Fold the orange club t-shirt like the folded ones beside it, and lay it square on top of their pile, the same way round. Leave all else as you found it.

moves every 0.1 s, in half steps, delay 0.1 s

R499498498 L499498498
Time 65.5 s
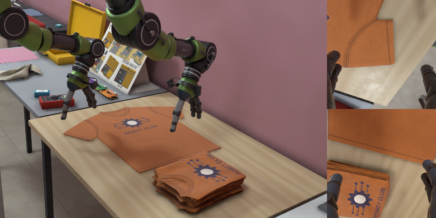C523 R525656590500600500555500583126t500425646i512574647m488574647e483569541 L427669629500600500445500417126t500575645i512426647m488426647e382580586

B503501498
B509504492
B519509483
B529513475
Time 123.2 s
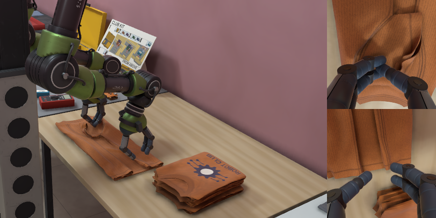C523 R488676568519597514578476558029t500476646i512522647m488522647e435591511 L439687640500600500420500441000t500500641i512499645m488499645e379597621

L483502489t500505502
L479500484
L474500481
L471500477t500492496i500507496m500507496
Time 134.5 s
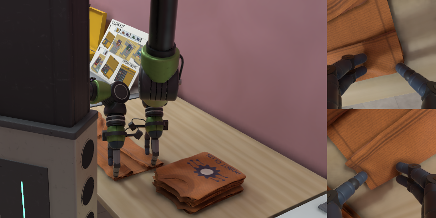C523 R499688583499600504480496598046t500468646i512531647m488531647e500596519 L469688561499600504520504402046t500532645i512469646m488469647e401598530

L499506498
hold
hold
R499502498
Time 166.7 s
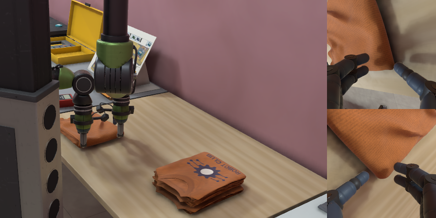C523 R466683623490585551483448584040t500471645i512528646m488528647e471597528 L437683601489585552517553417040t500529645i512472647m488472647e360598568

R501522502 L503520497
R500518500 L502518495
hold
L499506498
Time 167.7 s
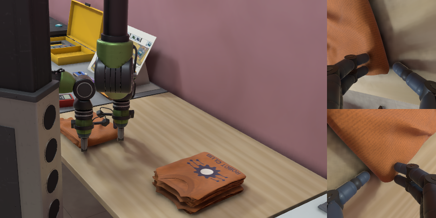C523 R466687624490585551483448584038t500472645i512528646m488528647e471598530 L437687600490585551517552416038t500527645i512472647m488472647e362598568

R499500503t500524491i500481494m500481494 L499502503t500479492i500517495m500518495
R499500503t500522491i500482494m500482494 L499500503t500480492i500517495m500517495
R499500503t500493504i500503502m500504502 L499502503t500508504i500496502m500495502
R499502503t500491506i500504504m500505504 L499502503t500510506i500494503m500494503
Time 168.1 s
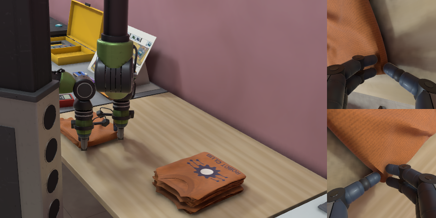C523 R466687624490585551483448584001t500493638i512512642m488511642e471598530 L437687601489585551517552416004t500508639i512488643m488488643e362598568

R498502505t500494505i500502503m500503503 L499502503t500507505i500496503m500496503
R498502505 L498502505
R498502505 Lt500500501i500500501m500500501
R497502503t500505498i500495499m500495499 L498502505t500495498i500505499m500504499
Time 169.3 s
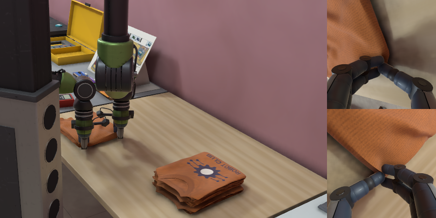C523 R465688626490585551483448584000t500497640i512508644m488504642e471598533 L437689603489585551517552416000t500503640i512495642m488492644e363598569

R498502505t500517490 L497502503i500513494
R499502503 L499502503
Rt500516491i500482492m500488494 Lt500487493i500511495m500516493
Lt500488494i500509496m500515494
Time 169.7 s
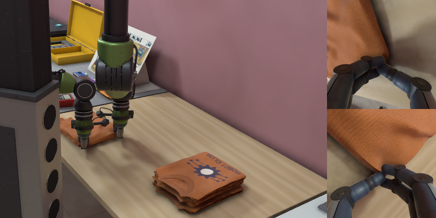C523 R465689627490585551483448584000t500498639i512508644m488502642e471598534 L437689604489585551517552416000t500501639i512497642m488492644e363598569

Rt500515491m500489494 Lt500490494m500514494
Rt500518489i500480490m500487493 Lt500483490i500514493m500519491
R498502501m500486493 L498502501t500481488i500515492m500520489
Li500516492m500521489
Rt500519489 Lt500483489
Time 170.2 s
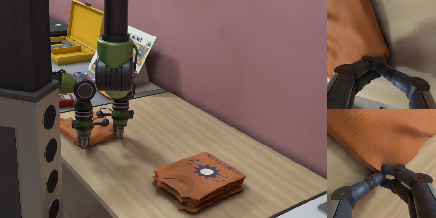C523 R465689627490585551483448584000t500498640i512508644m488502642e471598534 L437689604489585551517552416000t500499639i512498643m488496643e363598569

Ri500479490m500486492 Li500516492
Rt500519488
Rm500485492
hold
hold
Rt500519488
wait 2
Rt500516490i500482491m500489493 Lt500487492i500512493m500513493
Rt500499499i500497497m500503499 Lt500504501i500497500m500498500
Rt500480504i500514501m500520503 Lt500524506i500479503m500480503
Rt500473505i500520502m500526504 Lt500528507i500474504m500474504
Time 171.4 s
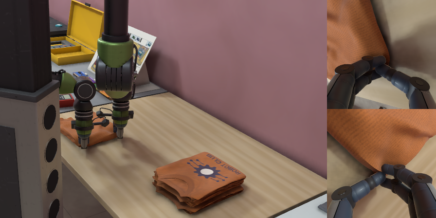C523 R465689627490585551483448584000t500497640i512509644m488504643e471598535 L437689604489585551517552416000t500500639i512497643m488496643e363598569

Rt500471506i500522503 Lt500528506i500474504m500477503
Rt500475504i500512502 Lt500523503m500485501
Rt500476503i500504500 Lt500523503i500494500m500494500
Rt500476503 Lt500524503i500499500m500499500
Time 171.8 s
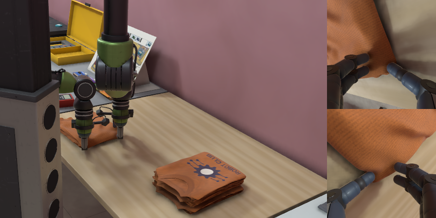C523 R465688628490585552483447583032t500480643i512529647m488528647e471598535 L437688604490585552517553417030t500518642i512471647m488472647e363598569

Rt500476503 Lt500524503
Rt500476503 Lt500525504i500501500
Rt500475503 Lt500526504
Rt500474503 Lt500527504
Rt500473503 L497510497498500501500t500529504
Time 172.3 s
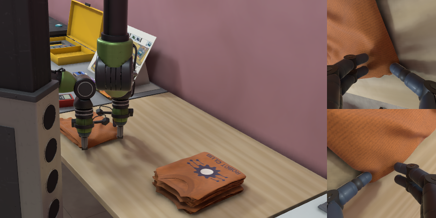C523 R465687629490585552483447583036t500475643i512528646m488528647e471598535 L437688604490585551517552416034t500522643i512471647m488472647e363598569

R503512490t500473503 L497510497t500530504
R502512489t500472503 L497508497t500531504
R502510489496498500500t500472503 L496506495498500501500t500532503
R501508487t500472503 L496506495496500500500t500532502
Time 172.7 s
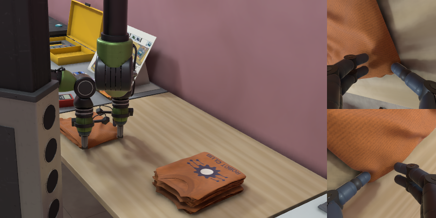C523 R465687629490585552483447583038t500473644i512528646m488528647e471598535 L437687604490586551517552416037t500525644i512471647m488472647e363598569

R502506489494498500500t500472502 L494504496t500532502
R502504489494500500500 L494502496496500500500t500530501
R500504489494500500500 L494500496496500500500
R501502491493500498500t500477501 L494500496494500500500
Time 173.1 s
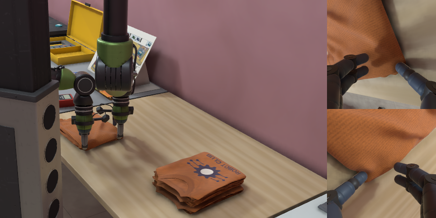C523 R465686628490586549482450585045t500467646i512528646m488528647e471598535 L437686604491587548517549415045t500534646i512471647m488472647e362598568

R500500494490500497500t500480501 L495498498491500499500t500522500
R500496496486500497500t500483500 L496496500489498498500t500518500
R499494498481500497500t500487500 L494494502484498498500t500512500
R498492501479500495500t500492500 L495492504480500497500t500506500
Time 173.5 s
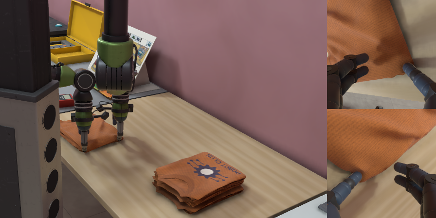C523 R465684628491589544482455588055t500456647i512528646m488528647e471598537 L437684604492590543518544412058t500546647i512471647m488472647e361598568

R498488505477500496500t500499500 L494488507478500498500t500499500
R497484508479500495500t500505500 L497482508479500495500t500493500
R497482510479500495500t500513499 L497482508479500495500t500483499
R497484508481500497500t500516499 L497484508481500497500t500483499
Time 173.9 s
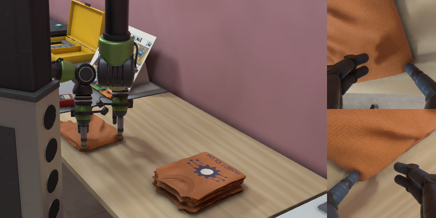C523 R465683628493594533481466592057t500454647i512528646m488528647e471598543 L436683605494594532519533407057t500546647i512471647m488472647e362598568

R497486508484500498500t500513498 L497488508486500497500t500487499
R497490503t500508499 L498492505490500497500t500493499
R498494501495500498500
Rt500502500
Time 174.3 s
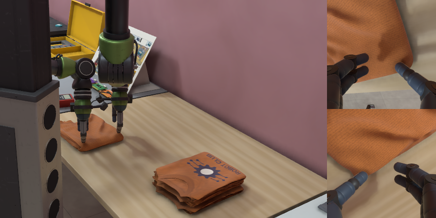C523 R464681629494597525481474595042t500469646i512528646m488528647e470598549 L436681606495597524519525405042t500531646i512471647m488472647e363598568

L499498498
hold
hold
R499502492498500501500 L501502491500496500500
R499504481 L502504482498492501500
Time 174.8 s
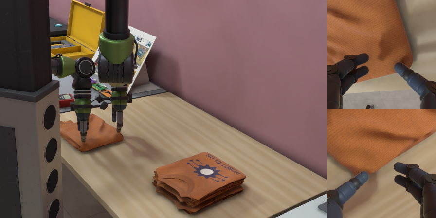C523 R464681629495597525480475595041t500470646i512528646m488528647e470598550 L436681606496597524519524405041t500530645i512471647m488472647e363598568

R498506467496502500500 L503508469497488499500
R496510457496504500500 L504510460496482500500
R494512453495504498500 L503512458496478500500
R497514458495504498500 L503514463496478500500
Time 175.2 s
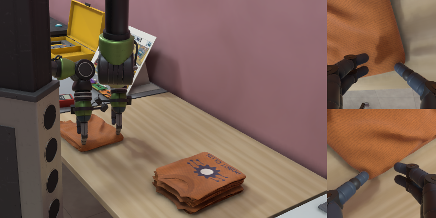C523 R464682624495597522482477596041t500470646i512528646m488528647e470598547 L436682601494597522526523406041t500530645i512471647m488472647e362598568

R497516471496504500500 L502518473496480500500
R497518482496504500500 L502520482495484498500
R497520493 L502520493
R499520496 L499520498
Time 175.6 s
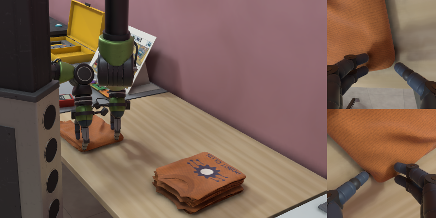C523 R464684620497598520484480597041t500470646i512528646m488528647e470598544 L437685597492598519536520409041t500530645i512471647m488472647e361598568

R499522498 L499522498500498500500
R499522498 L499522496
R499520496 L499520498
R499516498 L499516498
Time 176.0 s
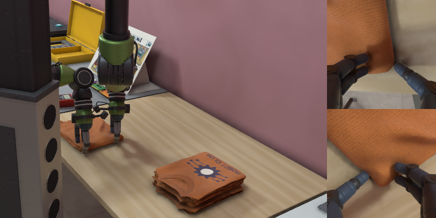C523 R464688620497598520484480597041t500470646i512528646m488529647e470598546 L437688597492598518537520409041t500530645i512471647m488472647e362598568

R499510498
hold
Rt500502500i500498500m500497500 Lt500499500i500502499m500502499
Rt500508498i500493498m500492498 Lt500494499i500506499m500506499
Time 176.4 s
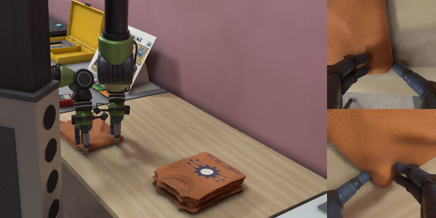C523 R464689619497598519484481597040t500472645i512529646m488529647e470598547 L437689597492598518537520409040t500528645i512471647m488472647e363598568

Rt500514496i500488497m500488497 Lt500489498i500510498m500510498
Rt500514496i500488497m500488497 Lt500486496i500512497m500511497
Rt500513497i500488498m500489498 Lt500484495i500515496m500514496
R499500498t500505499i500493499m500494499 L497502499t500491498i500511498m500509498
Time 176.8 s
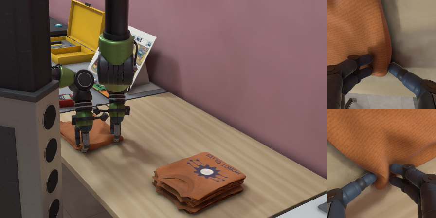C523 R464690620497598520484480597018t500484641i512520644m488518644e470598547 L437689597492598518538520409020t500517642i512479645m488480644e363598568

R499500498503500501500t500501501i500496500m500498500 L497502499503500501500t500498501i500506500m500505500
Rt500498502i500498501m500500501 L498502501t500503503i500503501m500501502
R499502503504500500500i500499501 L496502501505500502500t500503502i500502500m500500501
R499502503504500500500t500496502i500501501m500502501 L497504503505500502500t500505502i500499501m500497501
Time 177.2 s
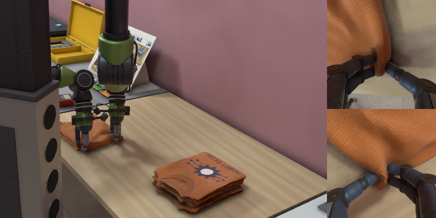C523 R463690620496598521484479596015t500485643i512517645m488516645e470598546 L437689598492598519538521410012t500513643i512484645m488485644e363598568

R499502503506500500500t500493503i500503502m500505502 L495504504505500502500t500506503i500497502m500495502
R500502504507500502500t500493503i500504502 L495504504505500502500t500506502i500496502
R498504505507500502500t500499501i500501501m500501501 L495504504505500502500t500501501i500498501m500498501
R498506505507500502500t500506498i500495499m500494498 L495506504508500503500t500496499i500503500m500503500
